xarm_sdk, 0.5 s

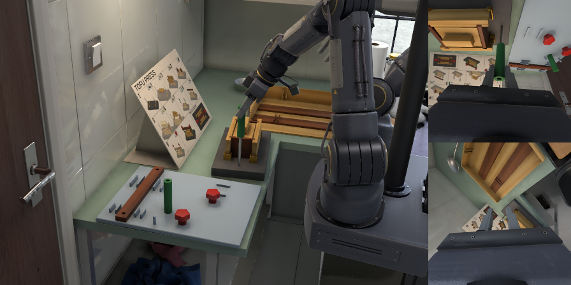R 251 -433 1114, 50 -16 -85, -68 54 -50, 29. L 416 -85 1013, 48 6 -87, -11 99 0, 22. Base. Camera 2 1231 1598, 32 -84 -45, -93 -37 3
right.set_servo_cartesian([251.0, -432.7, 1114.3, -149.5, 9.6, -123.1])
right.set_gripper_position(223)
left.set_servo_cartesian([415.5, -85.1, 1013.0, 179.7, 29.2, -173.8])
left.set_gripper_position(166)
base.move(0.0, 0.0, 0.0)

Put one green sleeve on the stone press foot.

left.set_servo_cartesian([416.0, -84.6, 938.8, 179.7, 29.3, -173.8])
left.set_gripper_position(137)
base.move(-0.1, 0.1, 0.0)
